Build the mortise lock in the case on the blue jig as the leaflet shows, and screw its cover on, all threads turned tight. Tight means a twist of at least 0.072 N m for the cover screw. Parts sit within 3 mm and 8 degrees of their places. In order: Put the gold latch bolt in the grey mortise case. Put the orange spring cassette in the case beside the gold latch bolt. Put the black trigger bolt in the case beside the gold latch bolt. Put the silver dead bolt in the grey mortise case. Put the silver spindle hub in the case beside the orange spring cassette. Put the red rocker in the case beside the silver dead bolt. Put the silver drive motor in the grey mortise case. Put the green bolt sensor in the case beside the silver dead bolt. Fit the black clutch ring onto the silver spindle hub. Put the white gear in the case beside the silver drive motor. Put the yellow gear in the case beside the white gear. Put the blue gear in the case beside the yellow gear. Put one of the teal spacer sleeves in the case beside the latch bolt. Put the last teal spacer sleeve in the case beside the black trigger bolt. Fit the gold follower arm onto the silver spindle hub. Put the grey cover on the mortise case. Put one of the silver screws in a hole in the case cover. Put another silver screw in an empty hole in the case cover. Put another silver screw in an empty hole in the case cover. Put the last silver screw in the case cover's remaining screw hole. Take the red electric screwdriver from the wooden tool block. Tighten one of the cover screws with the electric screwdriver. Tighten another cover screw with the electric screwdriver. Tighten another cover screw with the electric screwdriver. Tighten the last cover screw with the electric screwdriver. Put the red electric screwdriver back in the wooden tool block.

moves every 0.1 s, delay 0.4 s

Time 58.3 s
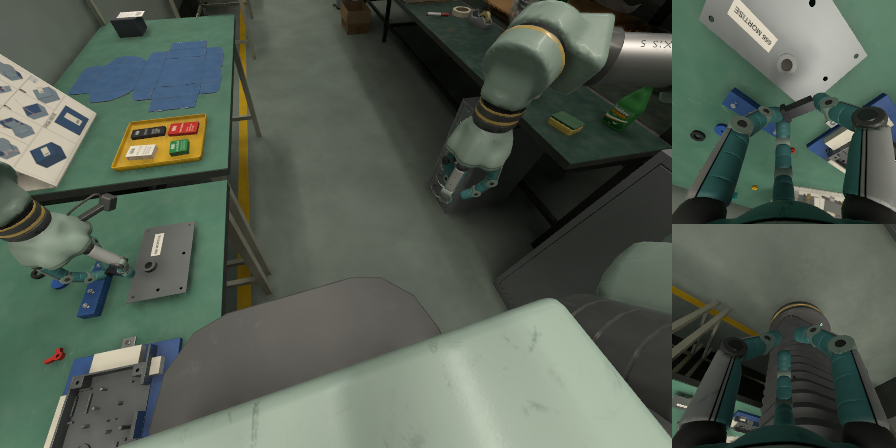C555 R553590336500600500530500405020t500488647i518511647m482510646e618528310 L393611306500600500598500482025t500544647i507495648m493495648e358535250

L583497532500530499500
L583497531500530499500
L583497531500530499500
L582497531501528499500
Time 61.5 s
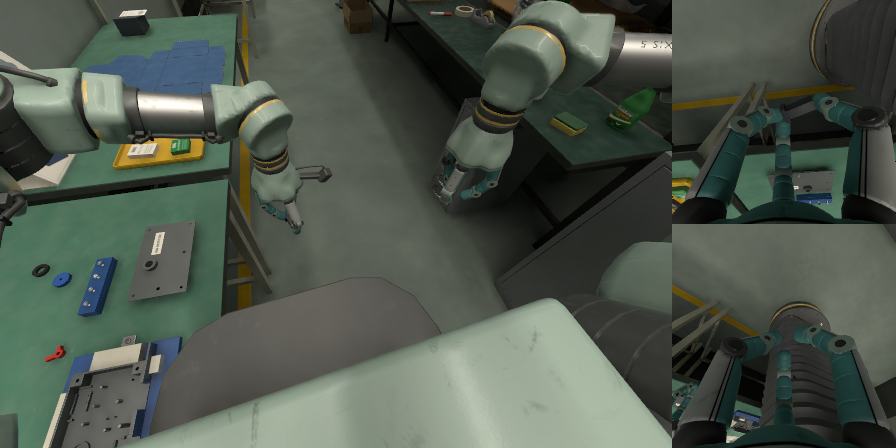C555 R553590335500600500530500405020t500488647i518511647m482510646e618528308 L469612337501600500556500417025t500544647i507495648m493495648e409534304

B465473578
B466474576
B468476570
B473480559
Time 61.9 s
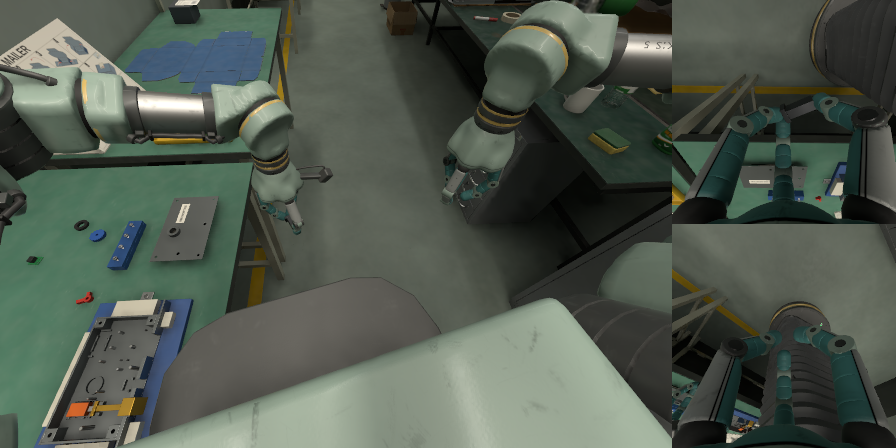C555 R553590335500600500530500405020t500488647i518511647m482510646e619528309 L469611337500600501556500417025t500544647i507495648m493495648e409534305

B479485546
B486491530
B494496515
B499499509
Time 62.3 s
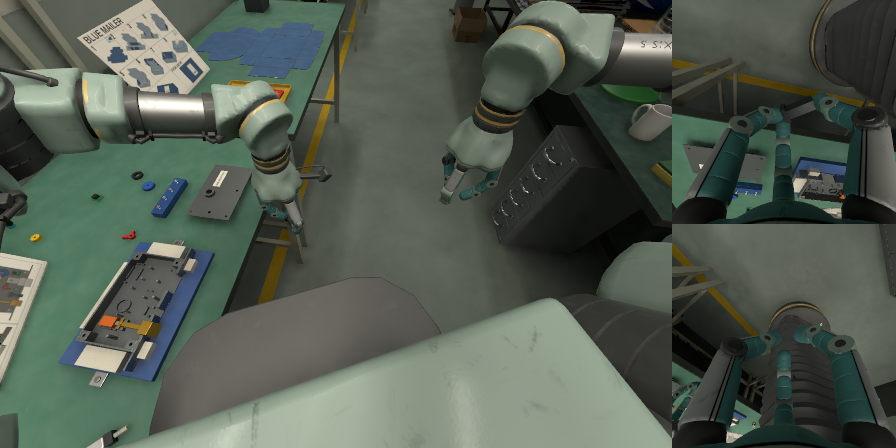C555 R553590336500600500530500405020t500488647i518511647m482510646e618528309 L469611337500600500556500417025t500544647i507495648m493495648e409534305

B501501516
B500503530
B500504544
L499497497 B500505555
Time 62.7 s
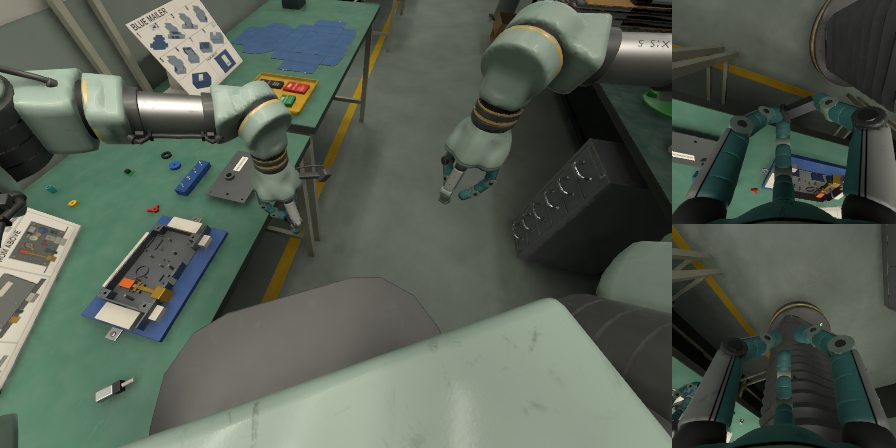C555 R552590336500600500530500405020t500488647i518511647m482510646e617528310 L469611338500600501556500417025t500544647i507495648m493495648e408534306

B500505566
B500506574
B500506580
B500507582
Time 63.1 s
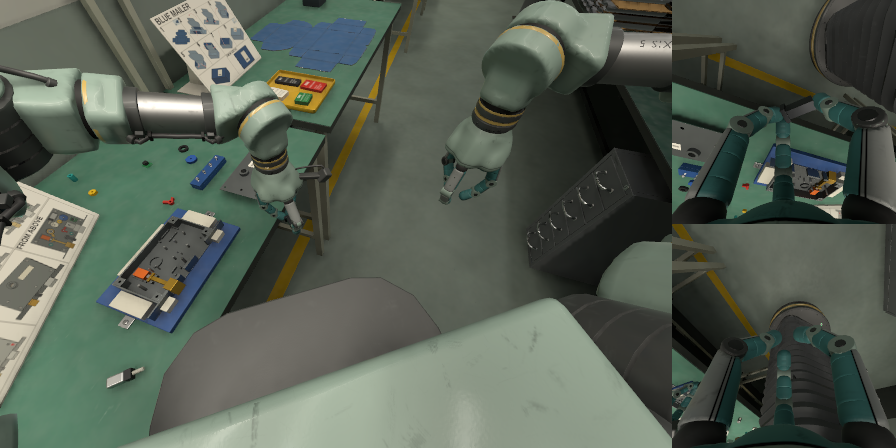C555 R552590336500600500530500405020t500488647i518511647m482510646e615528311 L469611337500600500556500417025t500544647i507495648m493495648e406534302

B500507584
B500507583
B499506580
B499506574
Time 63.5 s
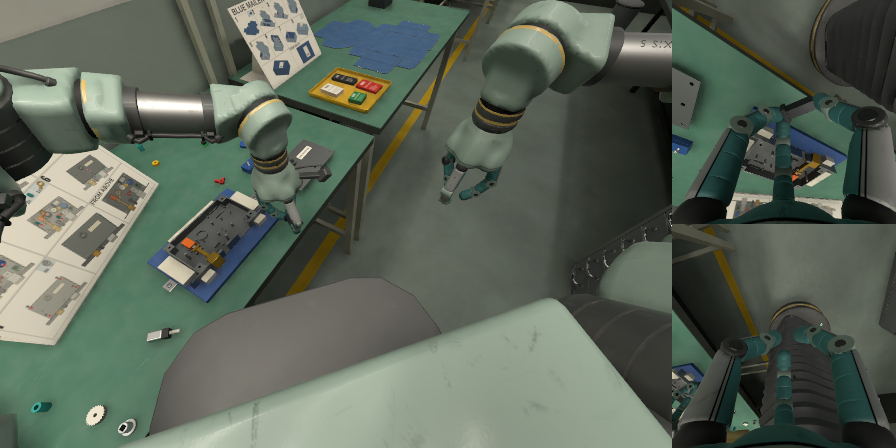C555 R553590336500600500530500405020t500488647i518511647m482510646e617528309 L469611337500600500556500417025t500544647i507495648m493495648e408534305

B500505566
B500504556
B500503545
B500503532
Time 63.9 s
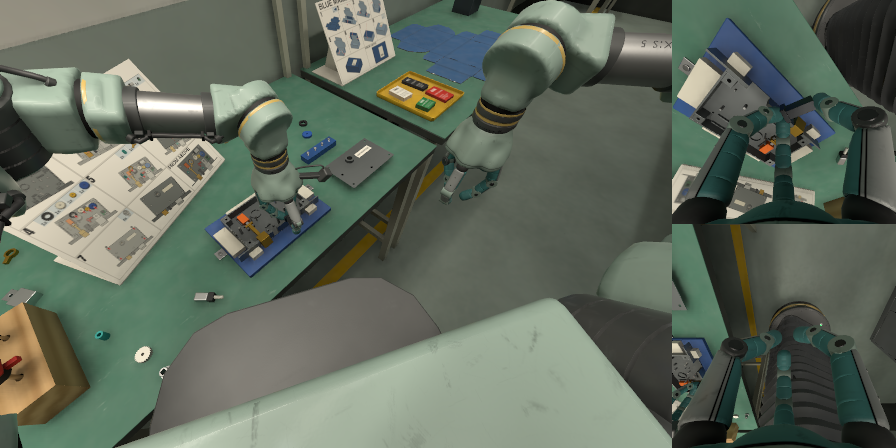C555 R553590335500600500530500405020t500488647i518511647m482510646e616528312 L469611337501600500556500417025t500544647i507495648m493495648e407534302

B500502519
hold
hold
hold
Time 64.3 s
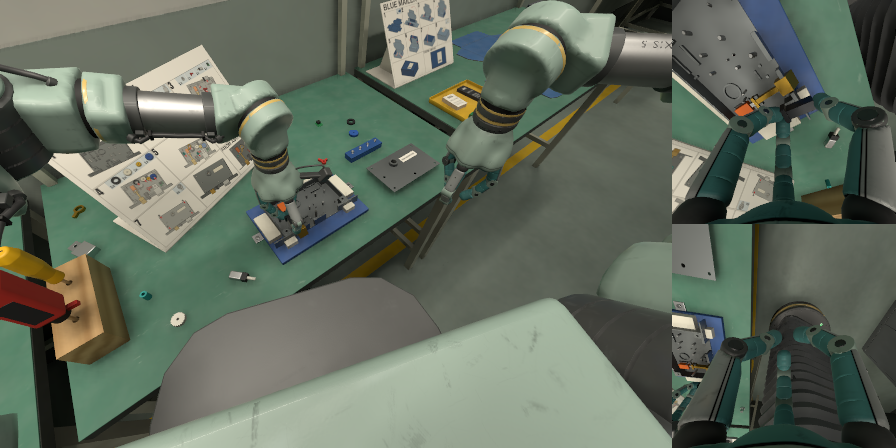C555 R553590336500600500530500405020t500488647i518511647m482510646e618528309 L469611337501600500556500417025t500544647i507495648m493495648e409534305

hold
hold
hold
L502500501
